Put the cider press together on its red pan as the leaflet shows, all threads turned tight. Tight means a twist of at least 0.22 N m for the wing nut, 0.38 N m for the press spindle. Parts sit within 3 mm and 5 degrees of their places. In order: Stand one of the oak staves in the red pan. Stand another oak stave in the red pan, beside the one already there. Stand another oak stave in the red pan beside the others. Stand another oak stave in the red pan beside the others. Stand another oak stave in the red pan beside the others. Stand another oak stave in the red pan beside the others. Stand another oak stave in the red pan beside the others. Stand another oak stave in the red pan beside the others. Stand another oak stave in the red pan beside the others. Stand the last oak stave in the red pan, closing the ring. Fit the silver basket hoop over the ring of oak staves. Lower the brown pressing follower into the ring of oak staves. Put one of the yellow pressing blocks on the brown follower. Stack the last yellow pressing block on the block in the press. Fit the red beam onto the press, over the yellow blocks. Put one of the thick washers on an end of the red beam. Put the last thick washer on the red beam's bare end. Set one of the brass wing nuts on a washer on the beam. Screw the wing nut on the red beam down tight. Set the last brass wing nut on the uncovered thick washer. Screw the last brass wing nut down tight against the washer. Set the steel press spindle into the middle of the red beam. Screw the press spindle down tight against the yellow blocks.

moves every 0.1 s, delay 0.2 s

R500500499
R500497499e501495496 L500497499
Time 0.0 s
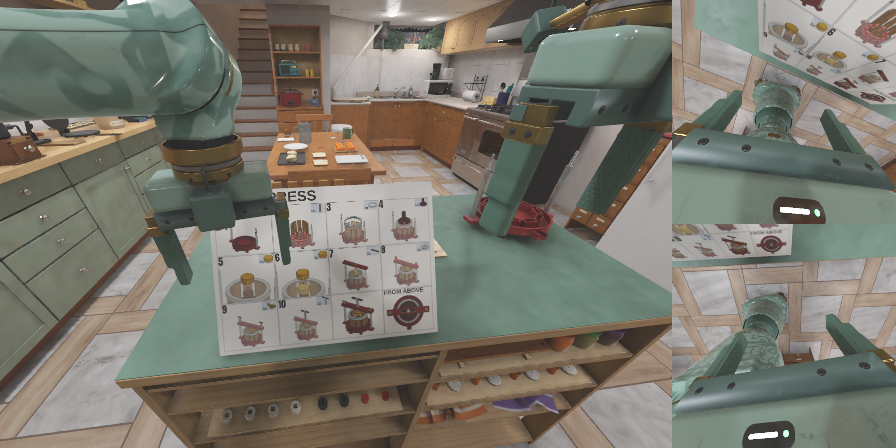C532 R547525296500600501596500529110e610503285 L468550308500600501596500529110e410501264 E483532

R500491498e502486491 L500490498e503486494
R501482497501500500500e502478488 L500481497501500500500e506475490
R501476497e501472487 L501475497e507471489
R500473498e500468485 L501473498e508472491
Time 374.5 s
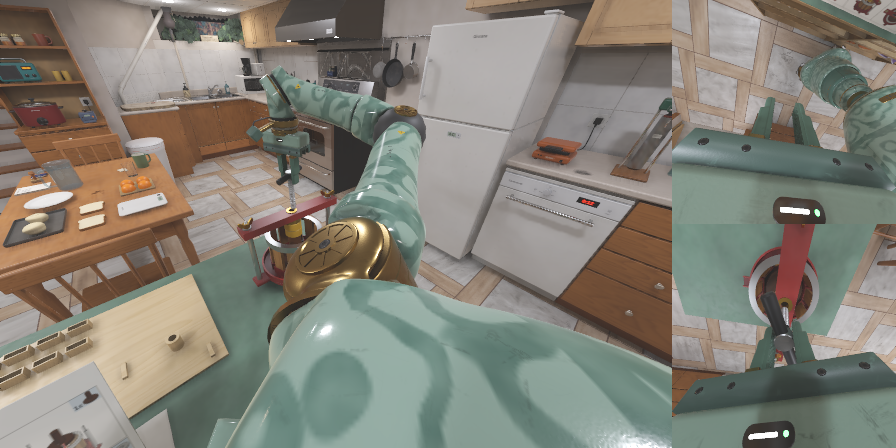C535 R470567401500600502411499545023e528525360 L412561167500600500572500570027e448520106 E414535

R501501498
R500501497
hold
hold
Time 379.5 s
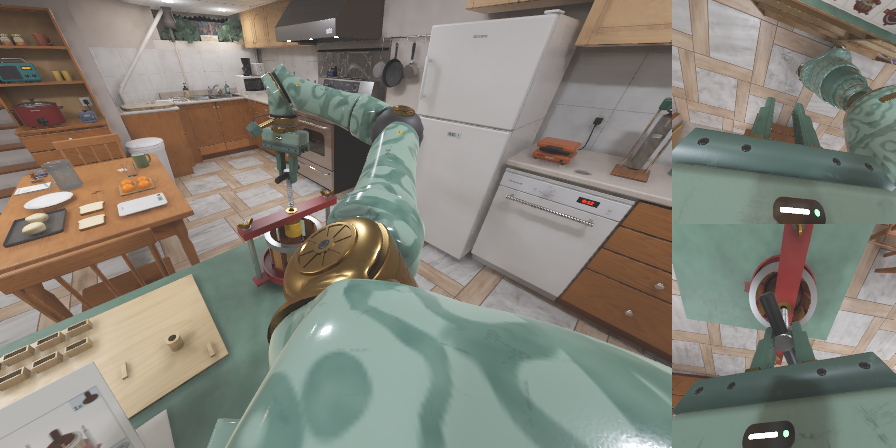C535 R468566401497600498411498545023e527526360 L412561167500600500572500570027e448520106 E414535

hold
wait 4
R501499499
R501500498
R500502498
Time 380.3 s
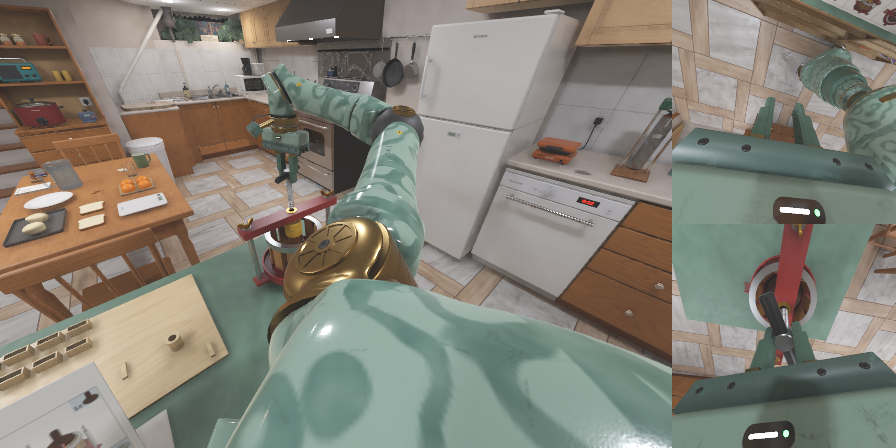C535 R468566401497600498411499545023e527526360 L412561167500600500572500570027e448520106 E414535

R500503499
R500504500
R501504500
R501504500
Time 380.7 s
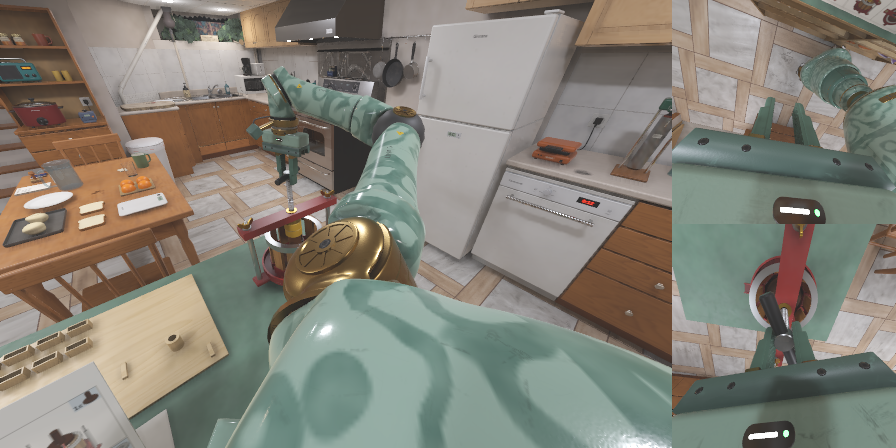C535 R468568401497600498411499545023e527526360 L412561167500600500572500570027e448520106 E414535

R501504500
R500504500
R500503500
R500499500
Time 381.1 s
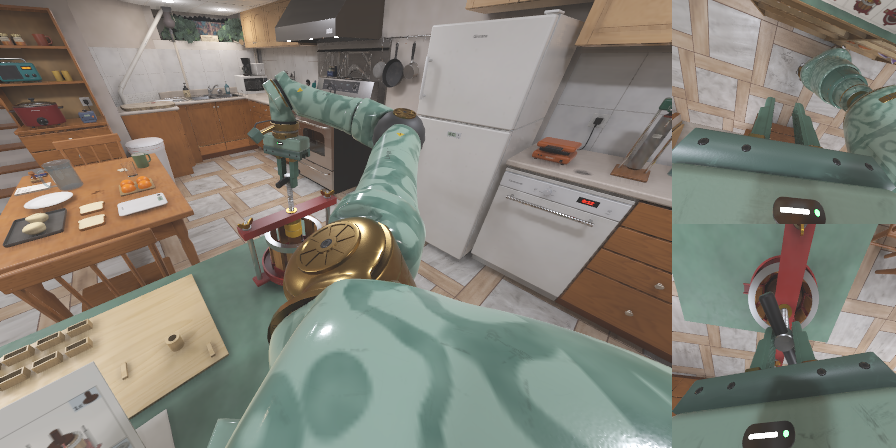C535 R468569401497600498411498545023e528527360 L412561167500600500572500570027e448520106 E414535

R502498501
hold
hold
hold
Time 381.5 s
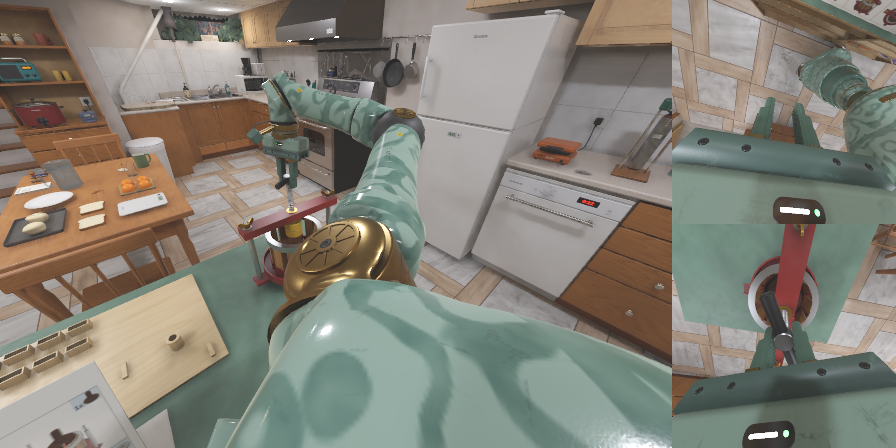C535 R468570400498600498411499545023e528527360 L412561167500600500572500570027e449520106 E414535

hold
R502498501502500498500
R501498501504500497500
R501498501504500497500
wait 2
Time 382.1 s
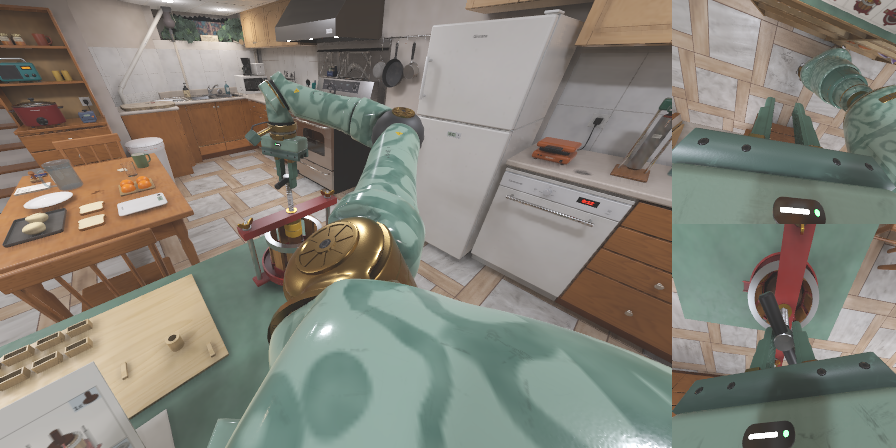C535 R468570400500600501411500545023e527526360 L412561167500600500572500570027e449519106 E414535

R501499500500503500500
R501500500500519500500
R500501500500537499500
R500502500500546499500
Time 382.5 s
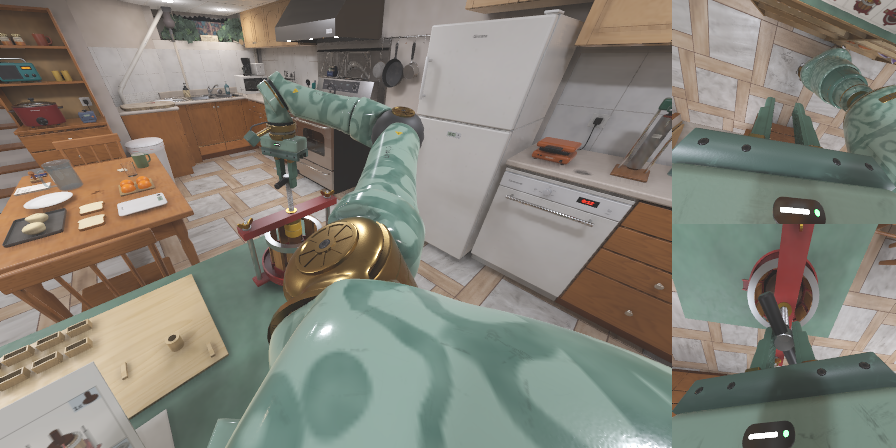C535 R468570401501600502420499561023e527526360 L412561167500600500572500570027e448520106 E414535

R501502500499548500500
R500501500500548500500
R500501500500545500500
R500501500500529500500
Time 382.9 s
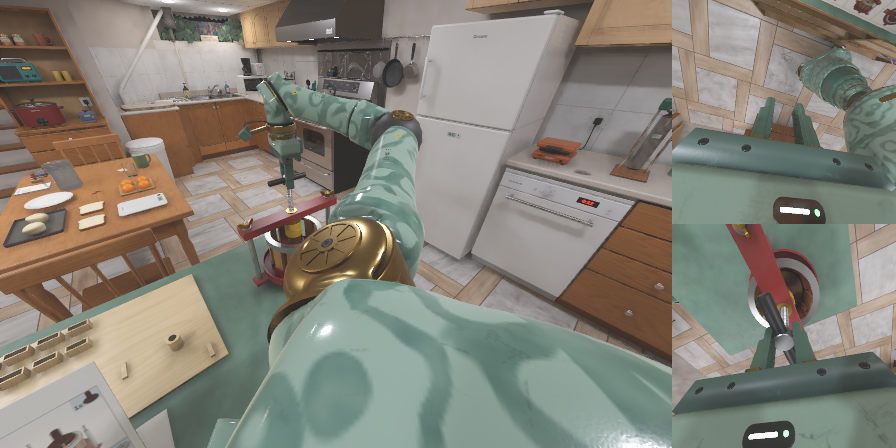C535 R468570401501600502469499595023e527528361 L412561167500600500572500570027e448520107 E414535

hold
R500500500500502500500
hold
hold
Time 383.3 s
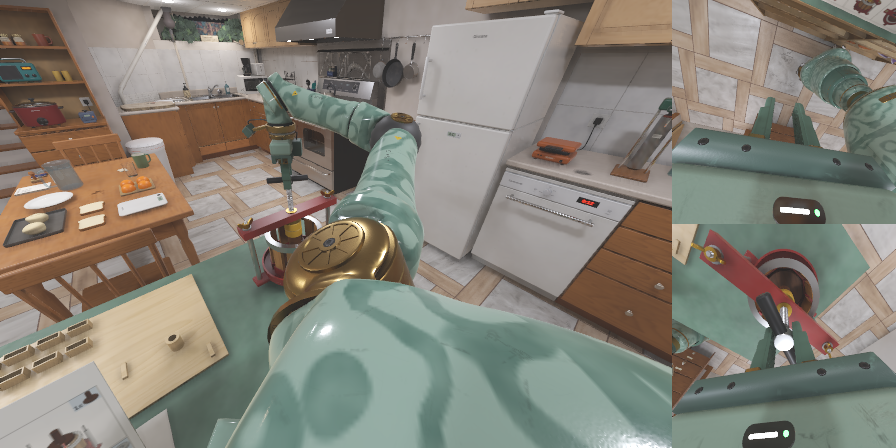C535 R468570401502600502495498600023e527528361 L412561167500600500572500570027e448520106 E414535

R500501500500500500540
R500501500500500500540
R500500500500500500540
R500499500500500500529
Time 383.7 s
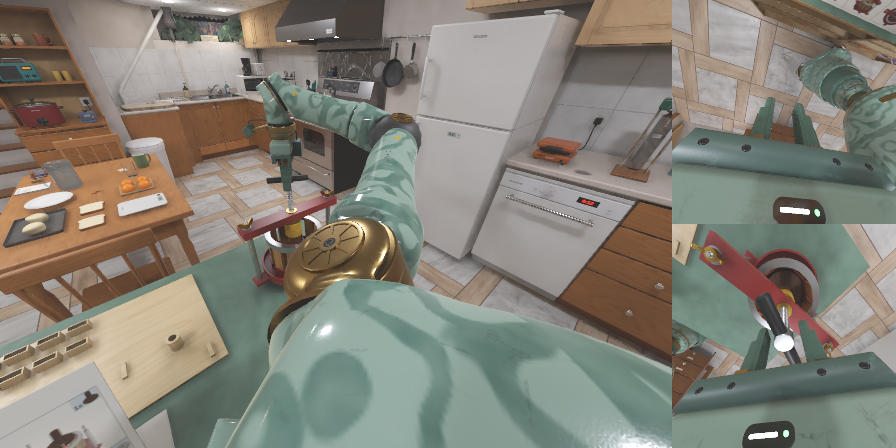C535 R468570401502600502495499600063e527529361 L412561167500600500572500570027e448520106 E414535

hold
hold
R501500499
R504500493
R509500487
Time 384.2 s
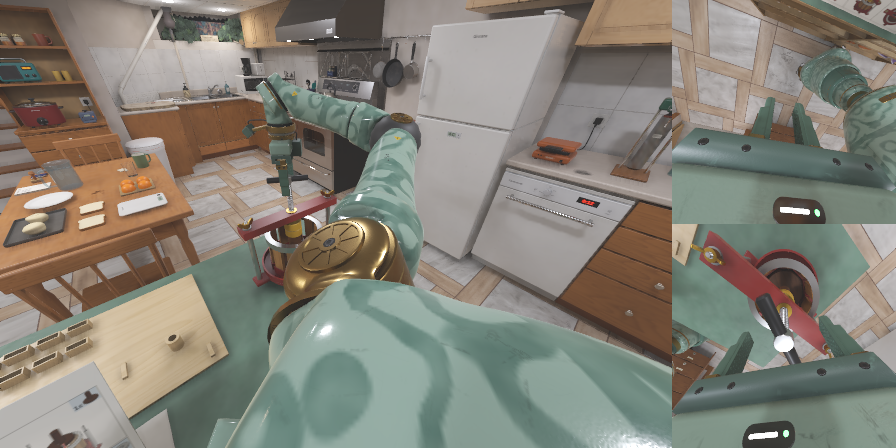C535 R468570400502600501495499600092e527529361 L412561167500600500572500570027e449520106 E414535

R514499483e518502494
R516499482499499500500
R516500482499496500500
R515501482499493500500
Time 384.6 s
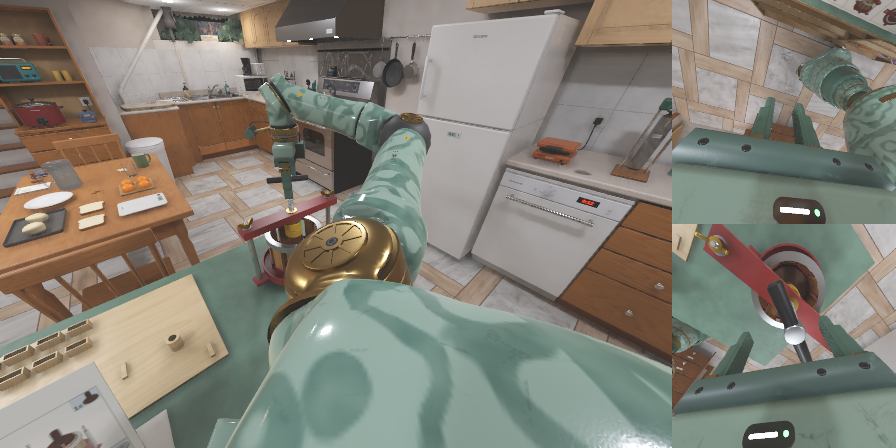C535 R472570395501600502495498600092e534529358 L412561167500600500572500570027e448520106 E414535

R511501481500491500500
R507500479499490500500
R499500480499490500500
R490500484499490499500
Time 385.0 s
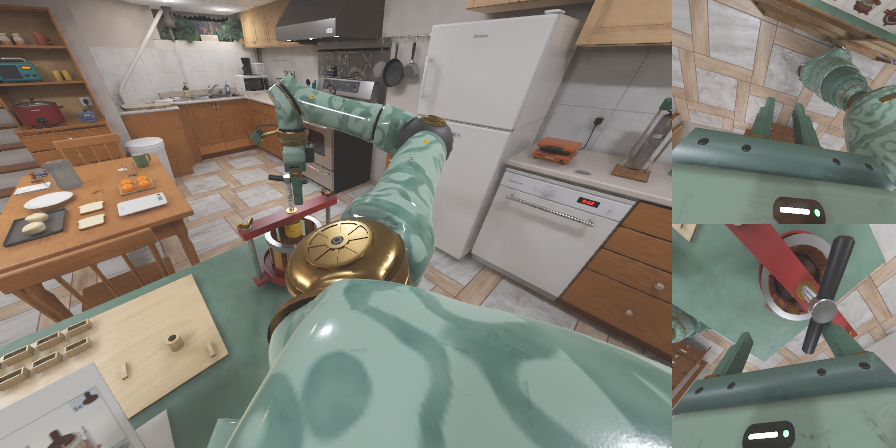C535 R477571388501600502484498599093e541528354 L412561167500600500572501570027e448520106 E414535

R484500489500490499500
R481501493500490500500
R480502498499489500500
R480502504499489500500
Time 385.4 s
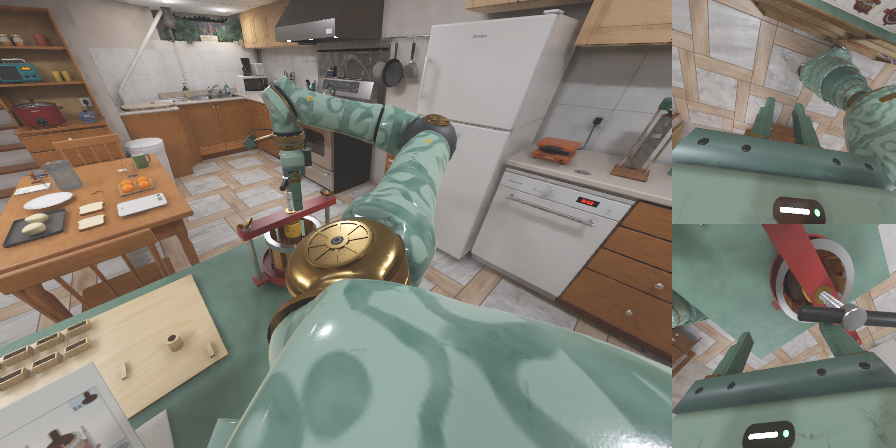C535 R473570383502600502472499596092e538528356 L412561167500600500572501570027e448520106 E414535

R485503513499489500500
R490503520499489500500
R497503524500489500500
R504502525500490500500
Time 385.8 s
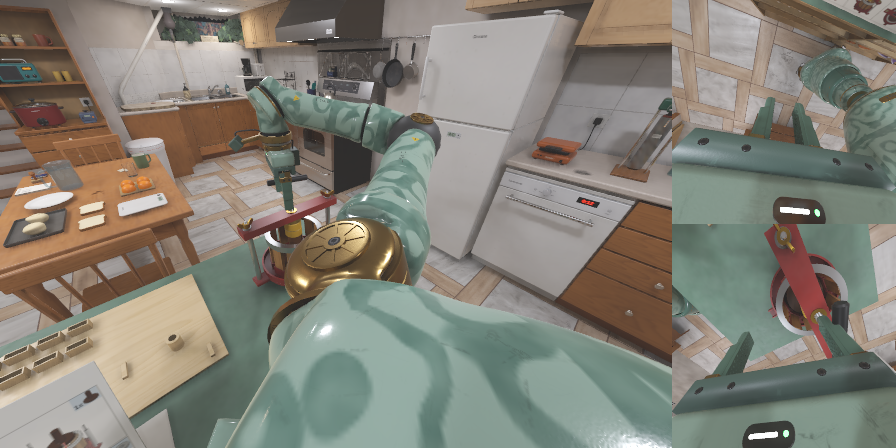C535 R467571386501600501458499591091e532528359 L412561167500600500572500570027e448520107 E414535

R512501523500490500500e502499499
R519501519500490500500e507499497
R524500517500491500500
R526500514500492500500
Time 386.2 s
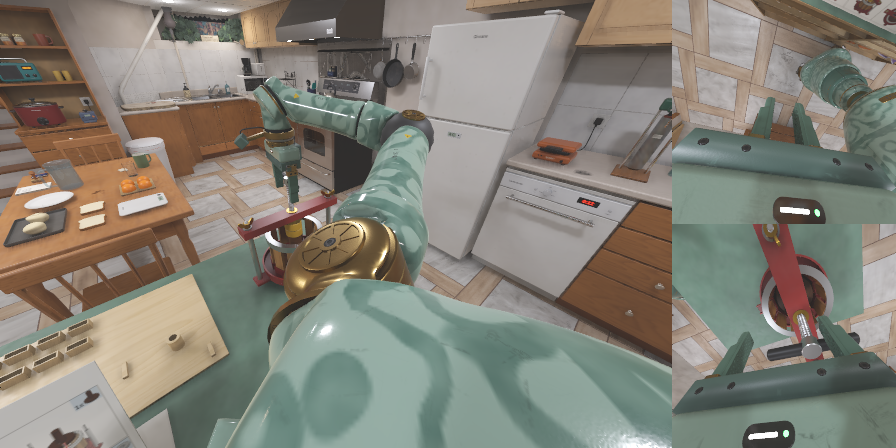C535 R470571394501600501444500583092e533527359 L412561167500600500572500570027e449520107 E414535

R525500506500492500500
R524500497501491499500
R521500489501491499500
R516499485500491500500
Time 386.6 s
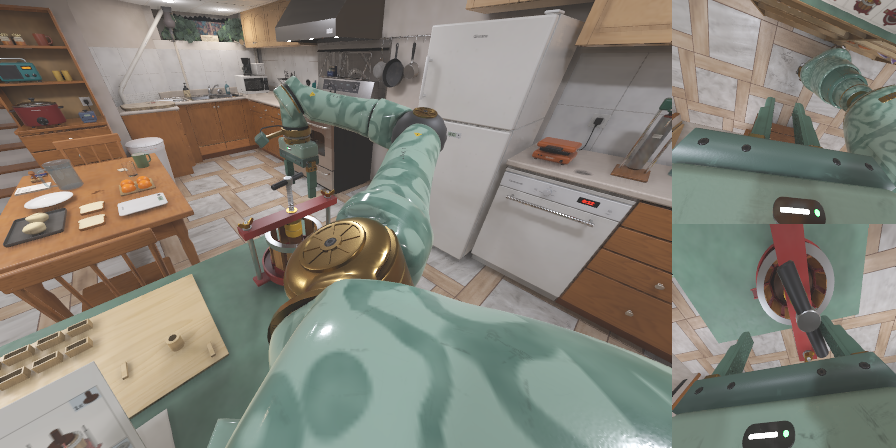C535 R481572397501600501432500574093e539525355 L412561167500600500572500570027e449519106 E414535

R508499482500491500500
R499500481500491500500
R492500482499490500500
R489500484499490500500
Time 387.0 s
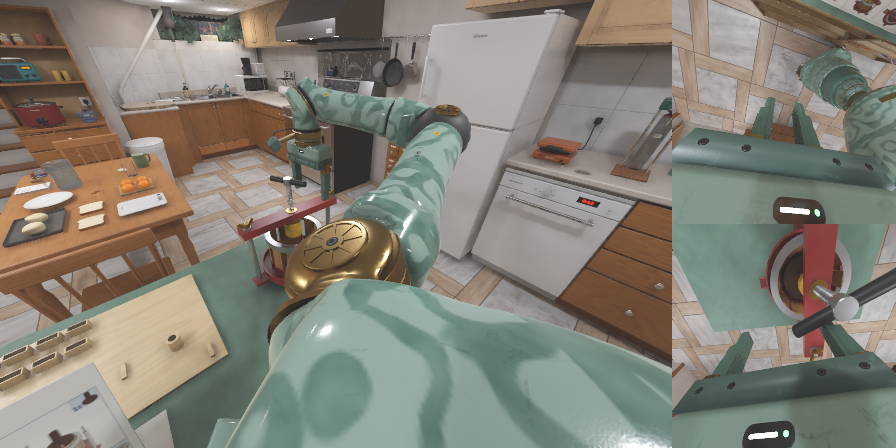C535 R484572392501600502424500565093e544524352 L412561167500600500572501570027e448519106 E414535

R485501488499490499500e492504506
R482502494500489499500
R480502503500489500500
R480502511500489500500
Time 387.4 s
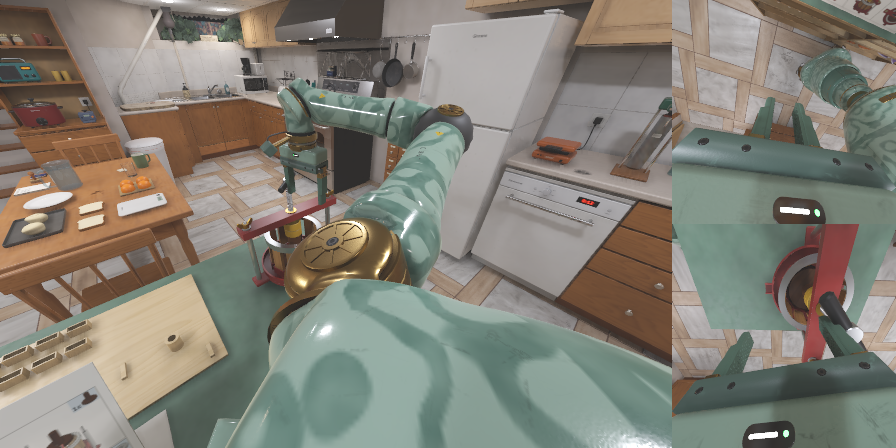C535 R480572387502600501417501555091e541525354 L412561167500600500572501570027e448520107 E414535

R484502518499490500500
R490502523500490500500
R499501526500490500500
R505500525501491500500
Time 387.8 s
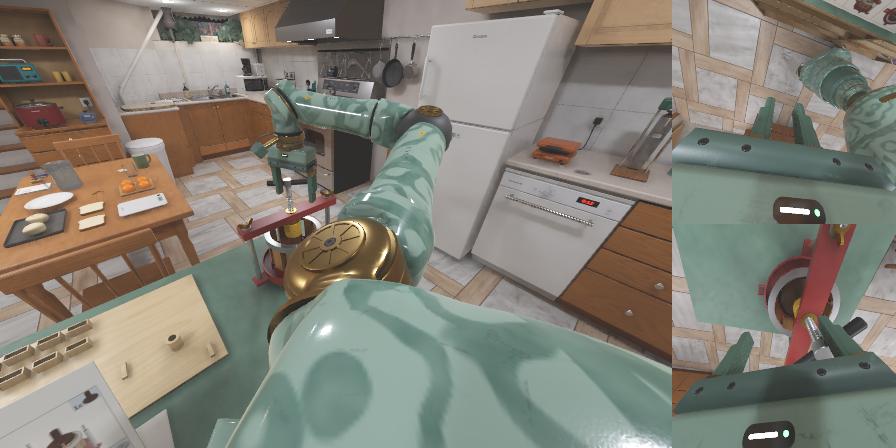C535 R473572392501600501409501542092e535525357 L412561167500600500572500570027e448520107 E414535

R506500518501495500500
hold
hold
hold
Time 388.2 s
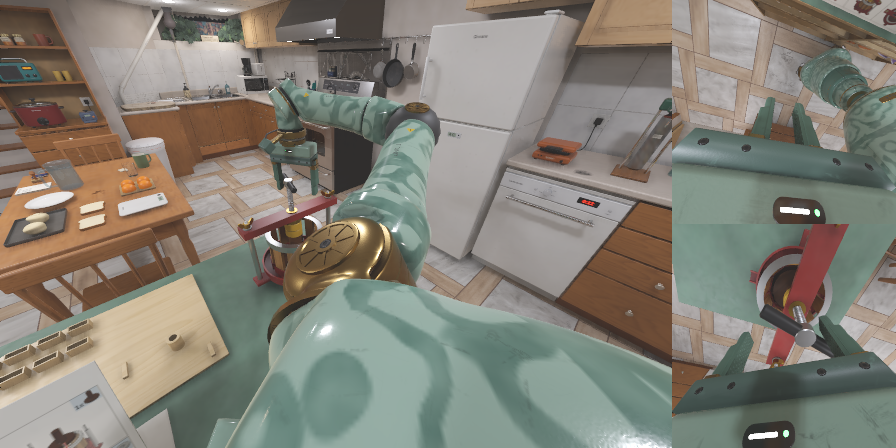C535 R474573400501600501405501531092e533524358 L412561167500600500572500570027e448520106 E414535

R507499510500497500500
R513499519500493500500
R519499518500491500500
R522499509500491500500
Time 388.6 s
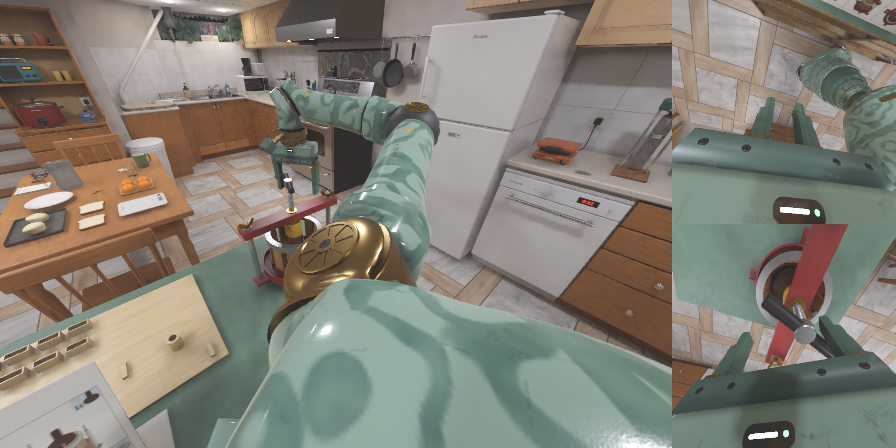C535 R477572403502600501404501527093e532523358 L412561167500600500572500570027e449520107 E414535

R523500501500491500500
R522500495501491500500
R515500489500491500500e517500491
R508500484500490500500e514501493
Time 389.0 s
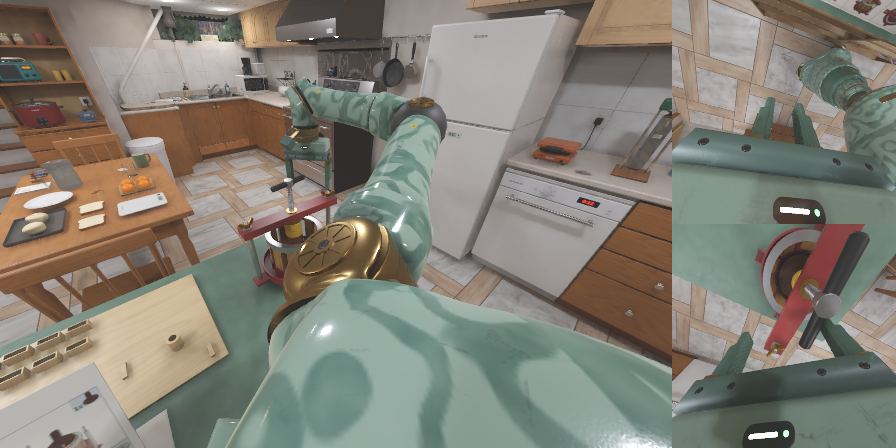C535 R484573405502600501401502515093e537521355 L412561167500600500572500570027e449520106 E414535

R502500481500490500500
R499500480500490500500
R493500482499490500500
R487500486499490500500
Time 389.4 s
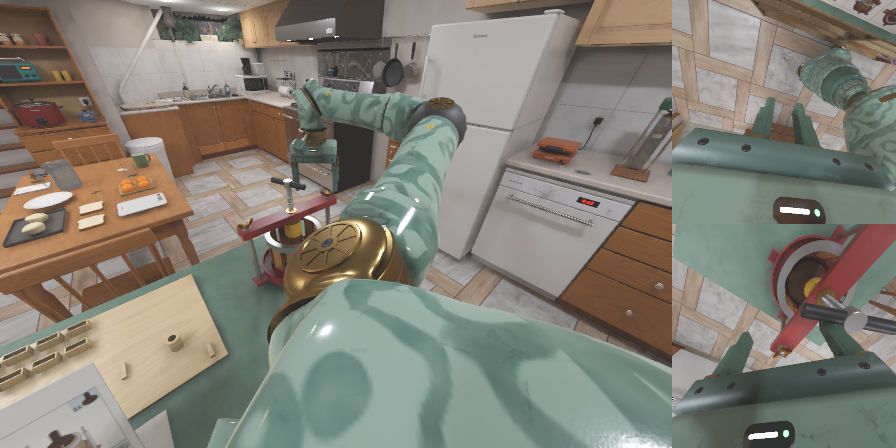C535 R487573398502600502400502500092e542521352 L412561167500600500572501570027e448520106 E414535

R481501493499490500500
R478501499500490500500
R477501507500489500500
R479501514500489500500
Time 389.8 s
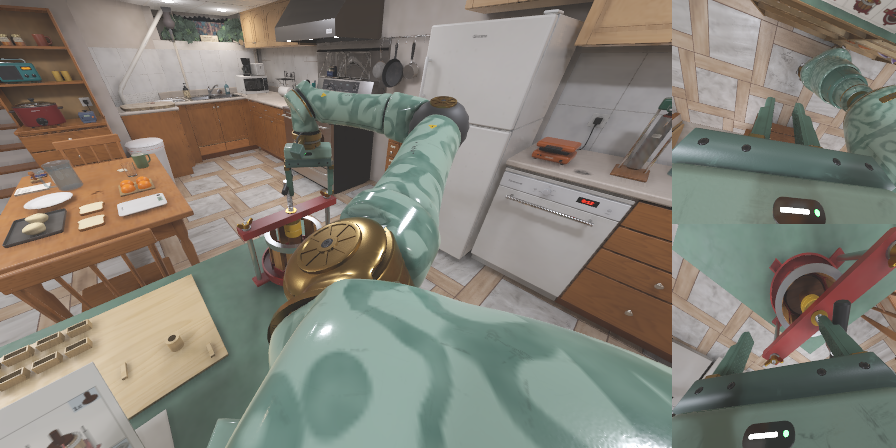C535 R482573396502600501401502488091e539521354 L412561167500600500572501570027e448520106 E414535

R484501521500490500500
R489501526500491501500
R494501529500491501500
R499501529501491500500
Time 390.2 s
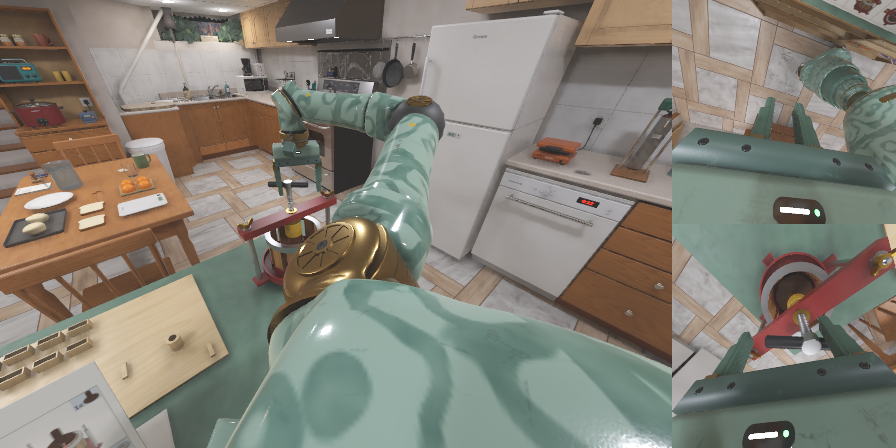C535 R475573402502600501404502473092e530522359 L412561167500600500572500570027e448520107 E414535

R507500524502492500500e491504504
R514500519501492500500
R518500513501491500500
R520500508501491500500
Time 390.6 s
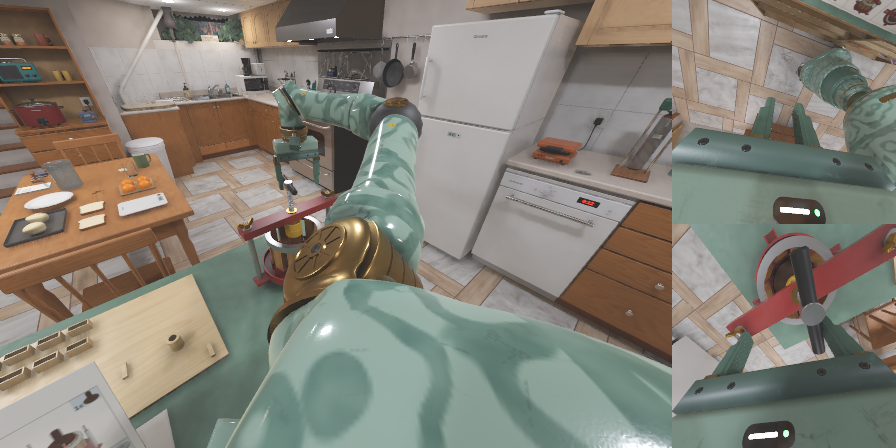C535 R476574412502600501409502459093e526523360 L412561167500600500572500570027e449520106 E414535

R519500498501491500500
R516500490500491500500
R513499485500490500500
R510499483500490500500
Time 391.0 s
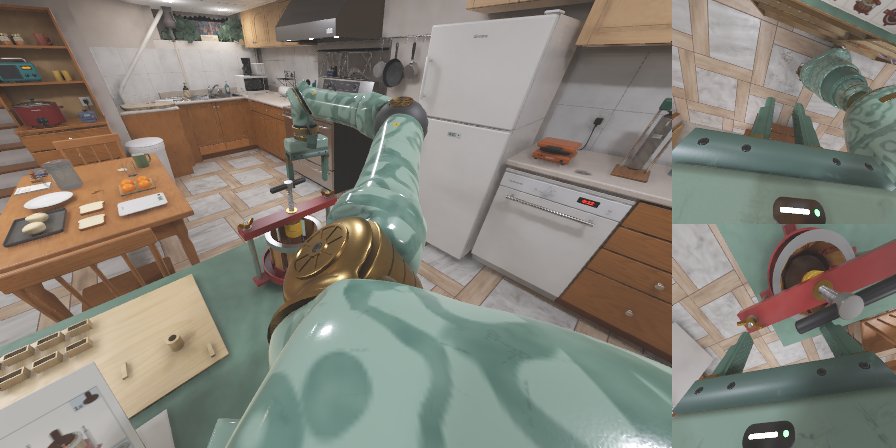C535 R483574413502600502414502448093e531521358 L412561167500600500572500570027e449520106 E414535

R503500481500490500500
R495500481499490500500
R487500483499490500500
R481501487499490500500
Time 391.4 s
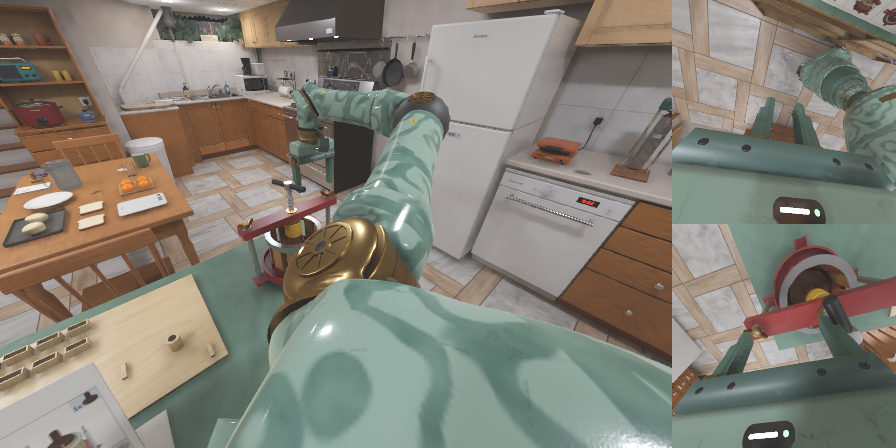C535 R485574407502600502422503437092e536519355 L412561167500600500572501570027e448520106 E414535

R477501494499490500500
R475501501499490500500e481508510
R475500510500490500500
R476500515500491501500
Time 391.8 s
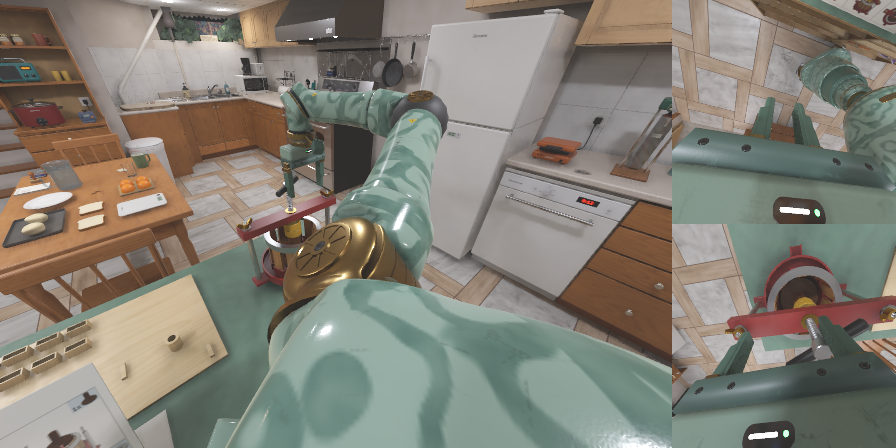C535 R478575404502600501432503427092e531521358 L412561167500600500572501570027e448520106 E414535

R481501520500495501500
R487501518
R492501503
R495501486
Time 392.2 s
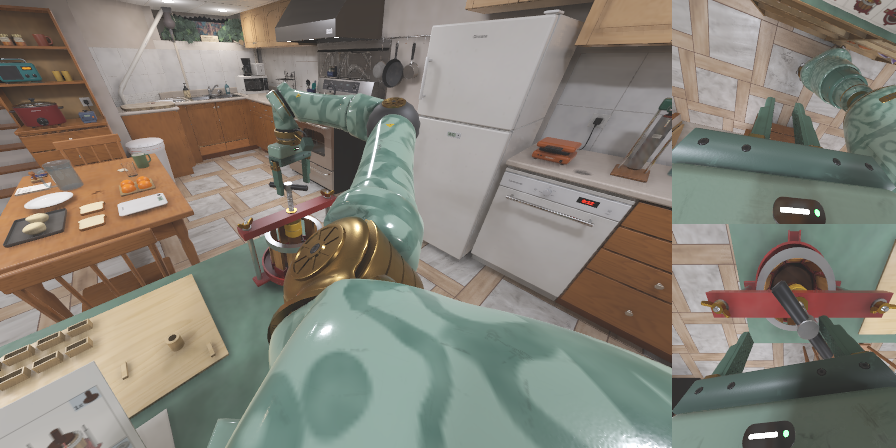C535 R469575410501600501440502420093e521524361 L412561167500600500572500570027e449520107 E414535

R499499475501500500500
R503499473
R504499482
R502500493
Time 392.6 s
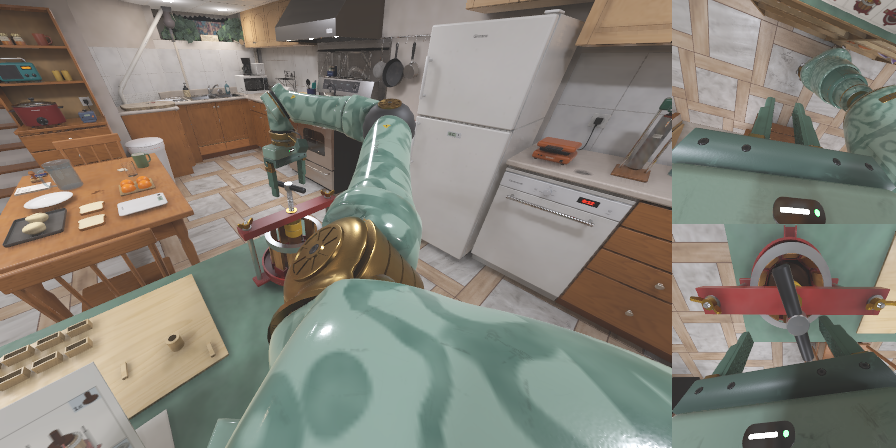C535 R468575404501600502440502420092e526522360 L412561167500600500572500570027e448520106 E414535

hold
hold
R500499499
hold
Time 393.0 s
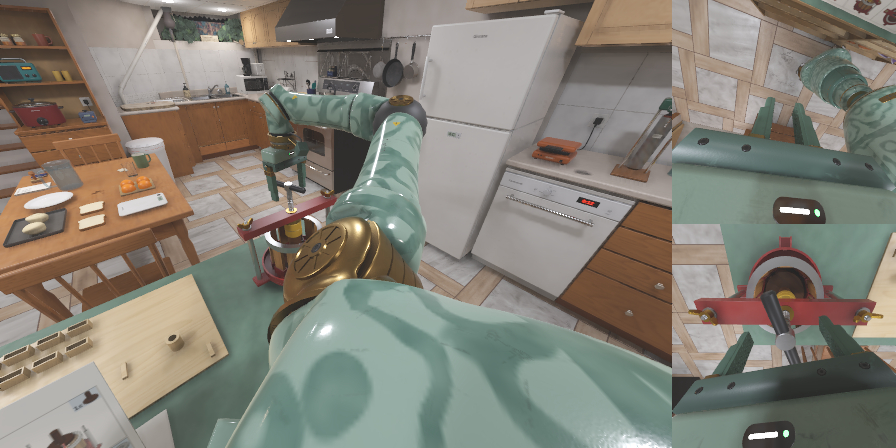C535 R468575401501600502440502420092e527521359 L412561167500600500572500570027e448520106 E414535

R500500499500500500460
R500500500500500500460
R500500500500500500460
R500499500500500500460
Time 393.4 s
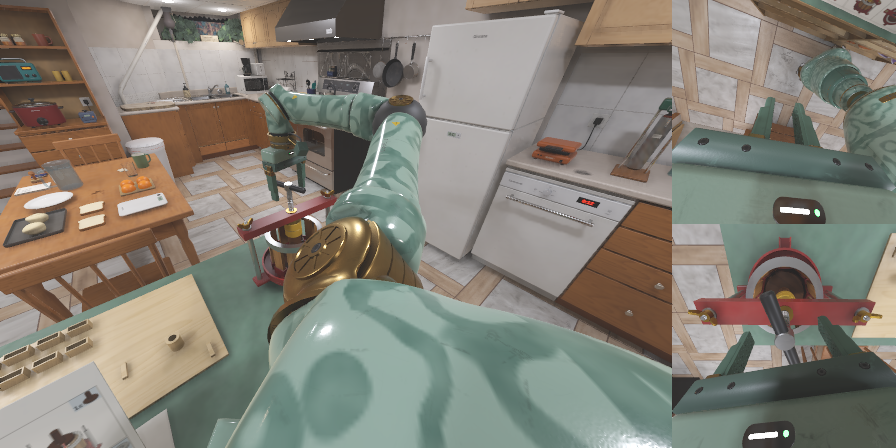C535 R468575401501600502440502420059e527522359 L412561167500600500572500570027e448520106 E414535

R500500500500500500465
hold
hold
hold
R500500500500511500500
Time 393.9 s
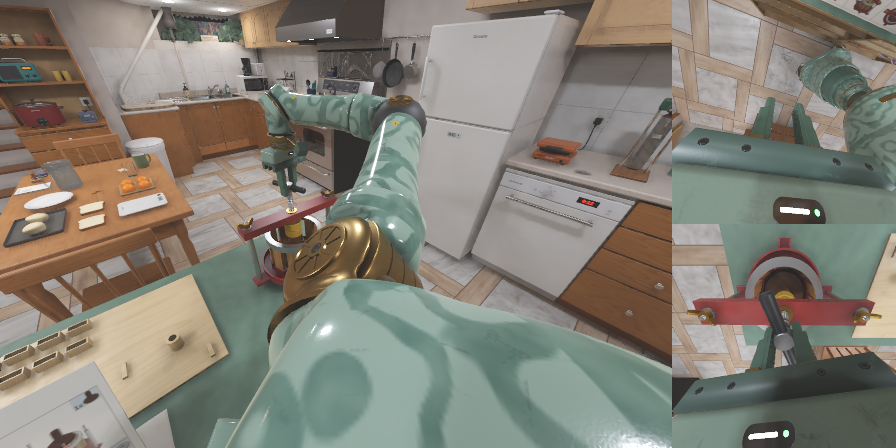C535 R468575401501600502440502420023e527522359 L412561167500600500572500570027e448520107 E414535

R500500500500522500500e500505501
R500500500500527500500
R500500500500527500500
R500500500500527500500
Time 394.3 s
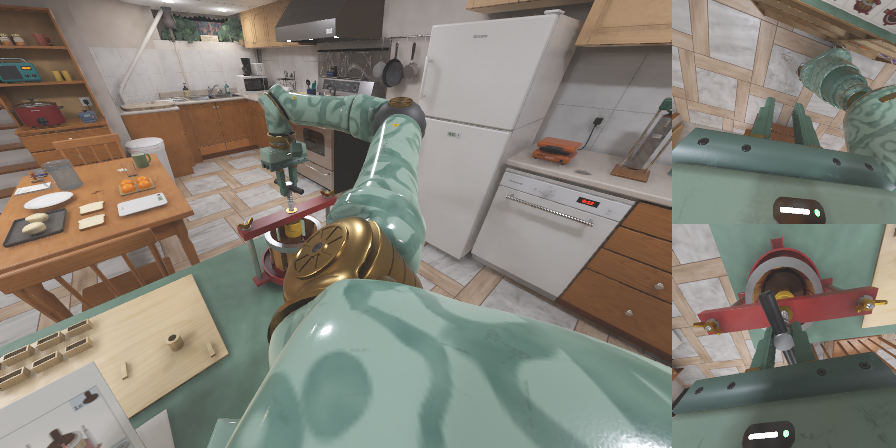C535 R468575401502600501422502437023e527523360 L412561167500600500572500570027e449519106 E414535

R500500500500526500500
R500500500500526500500
R500500500500527500500e500507502
R500500500500527500500
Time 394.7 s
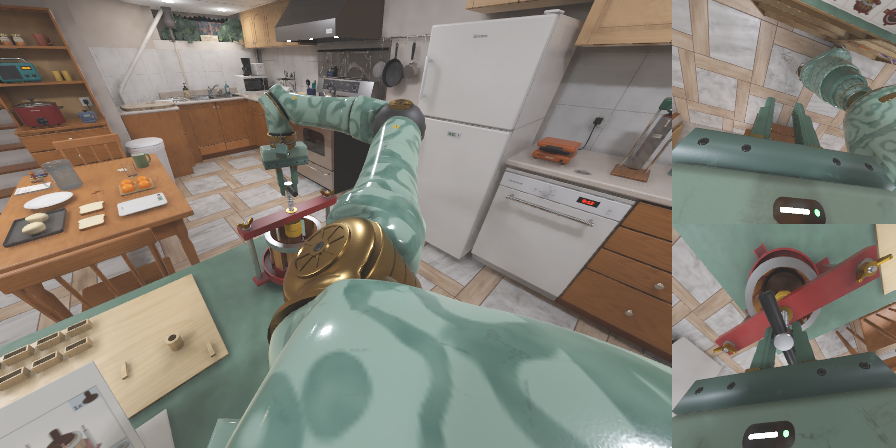C535 R468575401502600501404502471023e527523360 L412560167500600500572500570027e448519106 E414535

R500500500500527500500
R500500500500527500500
R500500500500527500500
R500500500500526500500
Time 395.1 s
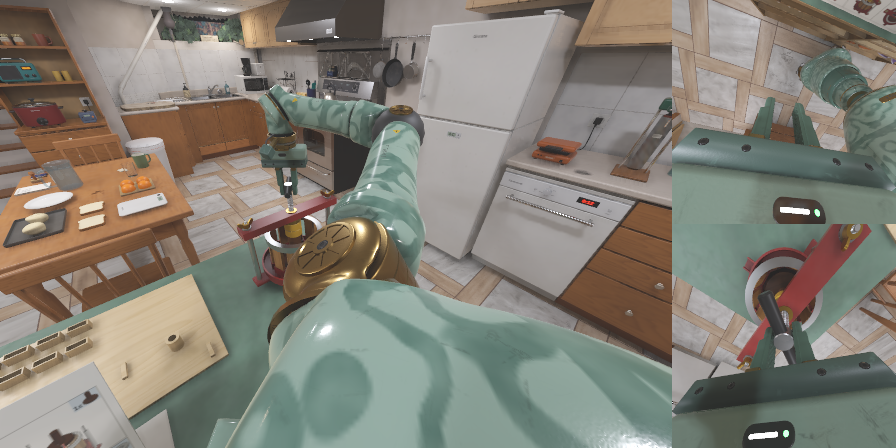C535 R468576401502600501401501510023e527526360 L412561167500600500572500570027e448520106 E414535

R499500500500526500500
R499500500500527500500
R499500500500527500500
R499500499500527500500e500506501
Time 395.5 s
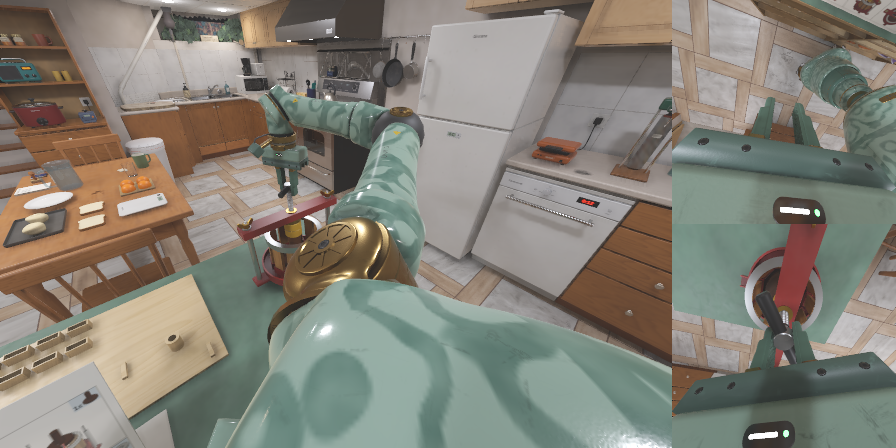C535 R468576401501600501414501551023e527526360 L412561167500600500572501570027e448520106 E414535

R500500500500500500500
hold
hold
hold
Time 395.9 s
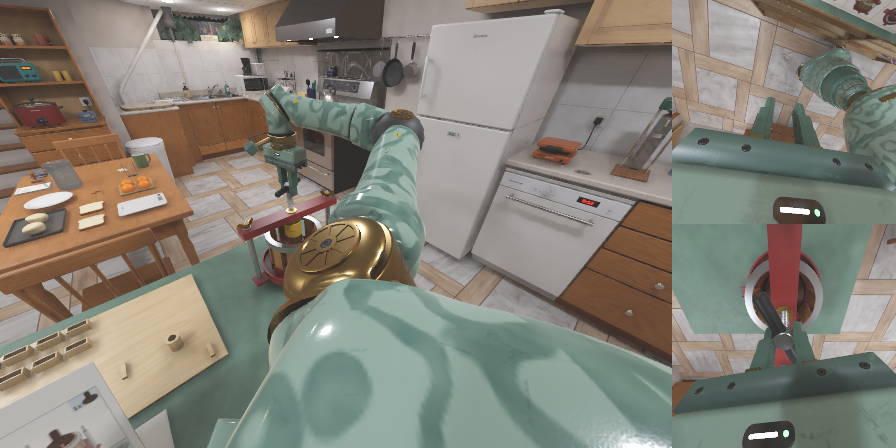C535 R468575401502600501417501556023e527527360 L412561167500600500572500570027e448519106 E414535

hold
R499500500500499500500
R499500500500501500500
R499500500500504500500
R499500500500507500500
R499500500500508500500
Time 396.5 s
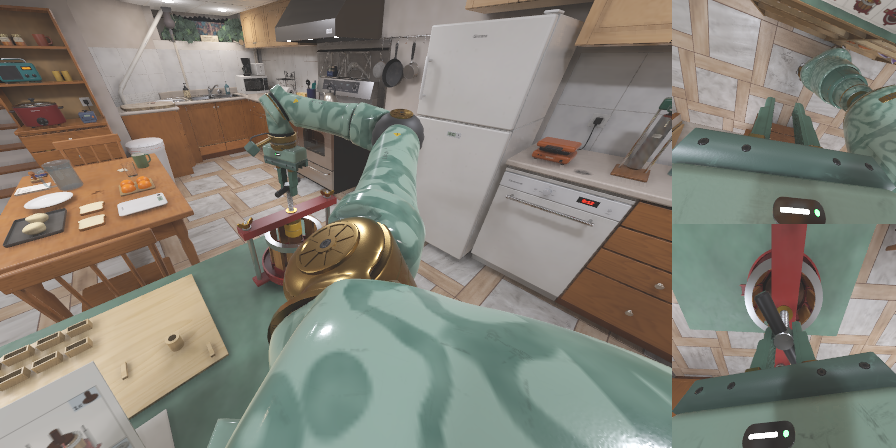C535 R468576401501600501418500557023e527527360 L412561167500600500572500570027e448519106 E414535

R499500500500508500500
R499500500500508500500
R499500500500507500500
R499500500500505500500
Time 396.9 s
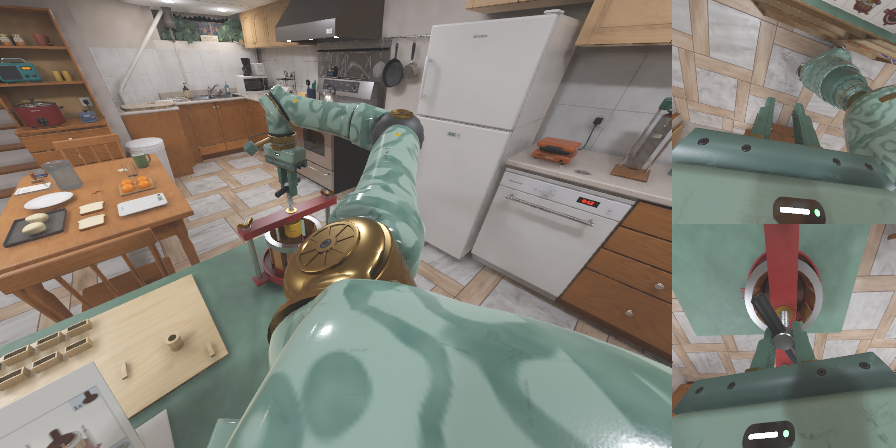C535 R468576401501600501423500564024e527527360 L412561167500600500572500570027e448519106 E414535

R499500500500504500500
R499500500500504500500
R500500501500504500500
R500500501500504500500
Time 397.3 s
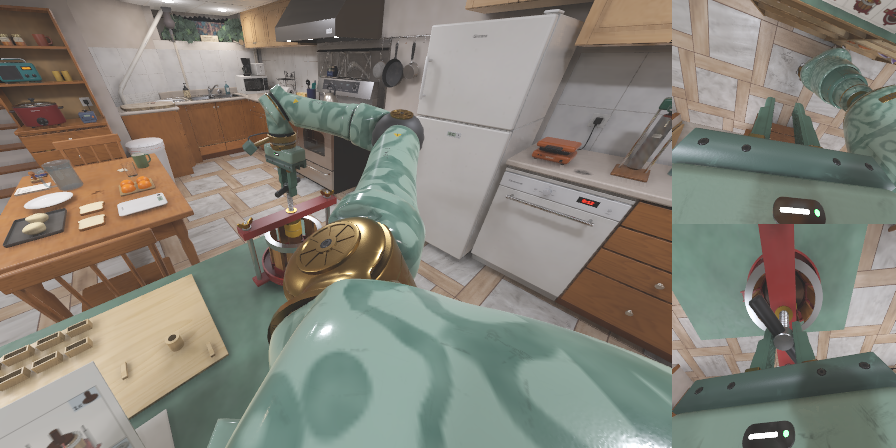C535 R468576401501600501426500567024e527527360 L412561167500600500572500570027e448519106 E414535

R500500501500504500500
R499500501500504500500
R499500501500505500500
R499500501500505500500
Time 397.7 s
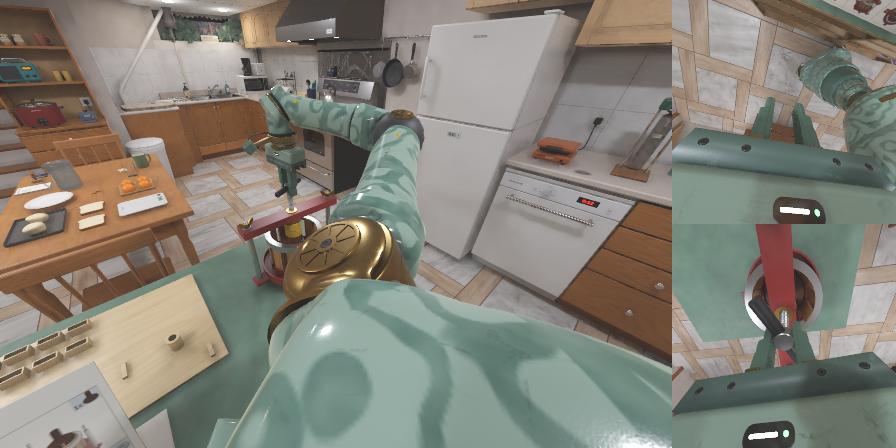C535 R468576401501600501428500569024e527527361 L412561167500600500572500570027e448519107 E414535

R500500501500504500500
R500500501500504500500
R500500501500505500500
R500500501500505500500
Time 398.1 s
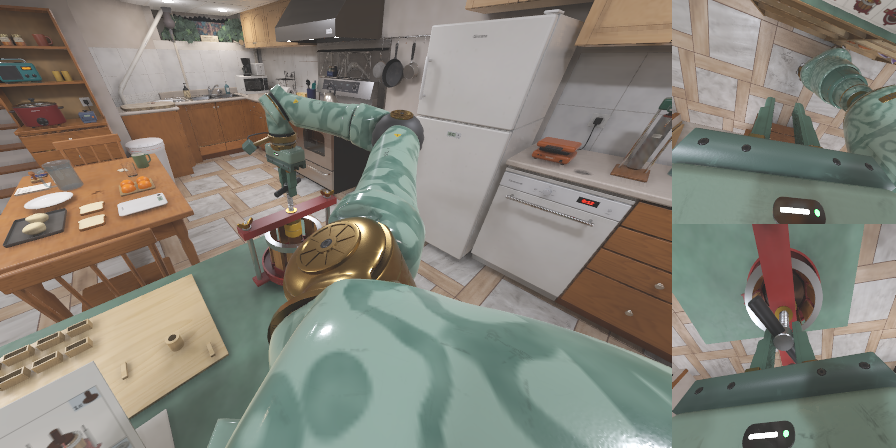C535 R468576401501600501430500572024e527527360 L412561167500600500572500570027e448519107 E414535

R500500501500504500500
R500500501500504500500
R500500501500505500500
R500500501500505500500
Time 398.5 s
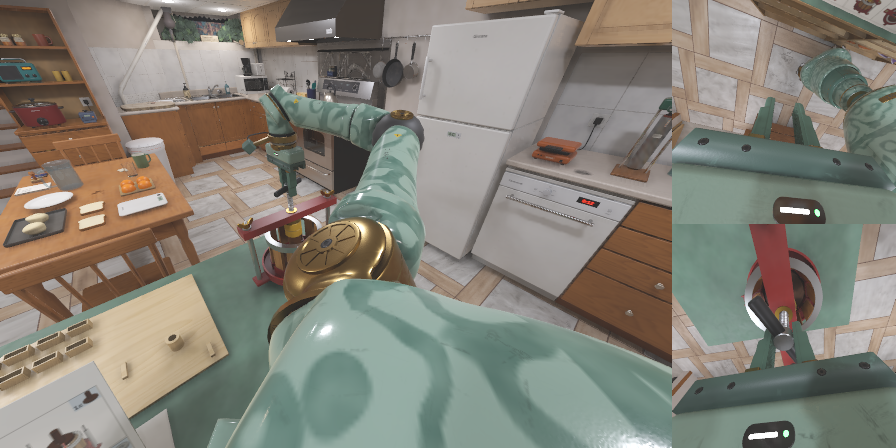C535 R468576401501600501433500574024e527527361 L412561167500600500572500570027e448519107 E414535

R500500501500505500500
R500500501500505500500
R500500501500505500500
R500500501500505500500
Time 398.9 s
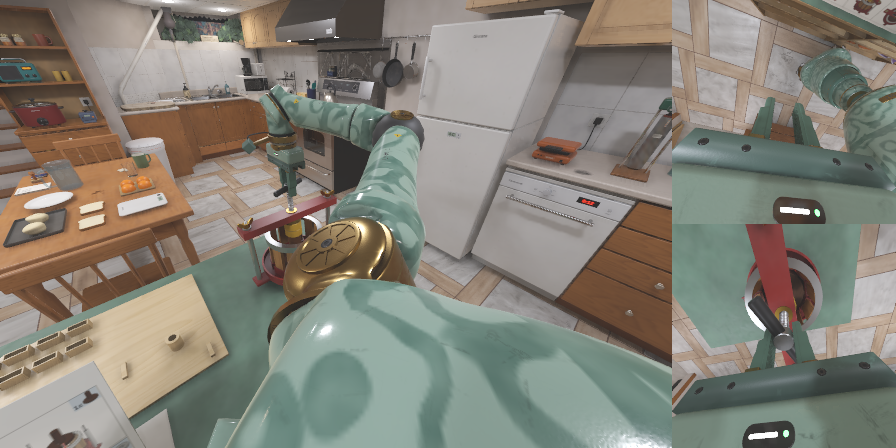C535 R468576401501600501435500576024e527527361 L412561167500600500572500570027e448519107 E414535

R500499501500505500500
R500499501500505500500
R500499501500505500500
R500499501500505500500
